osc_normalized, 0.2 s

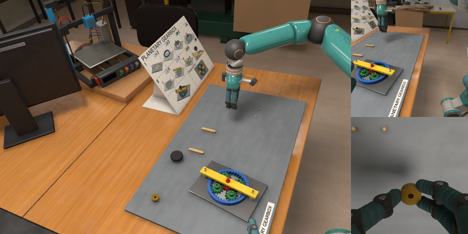R 515 -425 831, 1 0 -100, 21 98 0, 15, tips 0 -17 145, 12 16 146, -12 15 147. L 374 170 958, -4 -96 -26, -100 5 -5, 126, tips 0 75 145, 12 -74 147, -12 -74 147. Base. Camera 474 504 1575, 22 -73 -65, -97 -20 -12

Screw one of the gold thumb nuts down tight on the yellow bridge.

[-0.046, 0.233, -0.002, -0.006, -0.004, 0.430, 0.99, 0.000, 0.000, 0.000, 0.000, 0.000, 0.000, 0.000, 0.000, 0.000, 0.000, 0.000, 0.000, 0.000, 0.000, 0.000, -1.00, 0.000, 0.000, 0.000, 0.000, 0.000, 0.000, 0.000, 0.000, 0.000, 0.000, 0.000, 0.000]
